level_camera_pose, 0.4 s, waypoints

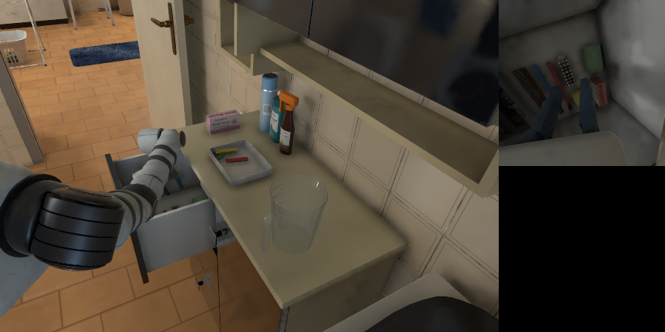R -208 724 848, 21 95 23, 85 -30 43, 36. Camera 862, 2 60 80, 100 -3 0
R448681462521595523585470543036

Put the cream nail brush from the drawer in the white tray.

R448701462521595523585470543036
